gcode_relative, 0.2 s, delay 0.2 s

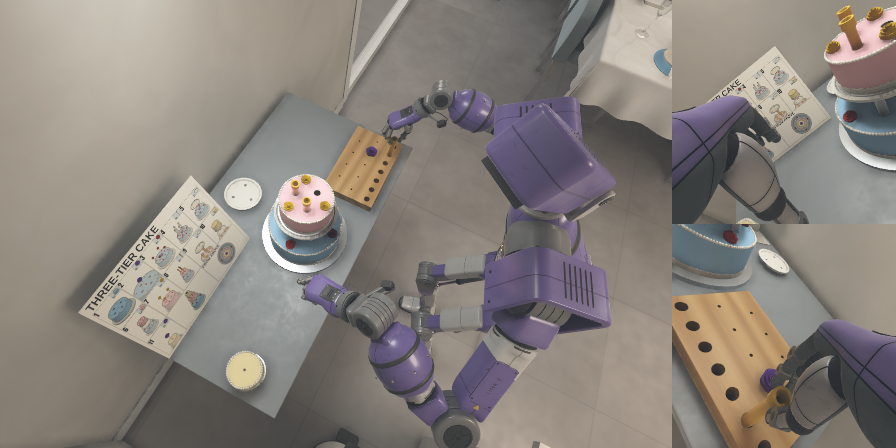R 351 -409 847, 0 0 -100, 96 27 0, 18, tips 15 28 125, 24 61 126, 6 62 126, -10 40 66. L 476 221 974, 17 -6 -98, -92 35 -18, 70, tips 15 12 123, 15 -101 125, 6 -44 74, -10 -40 66. Base. Camera 455 477 1901, 2 -44 -90, -97 -22 8

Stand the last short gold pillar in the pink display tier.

T1 G91 G1 X1.4 Y1.6 Z24.8 A0.0 B0.0 C0.0 S0.9
T1 M100 (thumb) 0.9 5.4 -1.4
T1 M100 (index) -0.4 -1.6 -0.3
T1 M100 (middle) 0.0 -2.4 -0.4
T1 M100 (ring) 0.0 0.1 -1.2
T2 G91 G1 X0.0 Y0.0 Z0.0 A0.0 B0.0 C0.0 S70.0
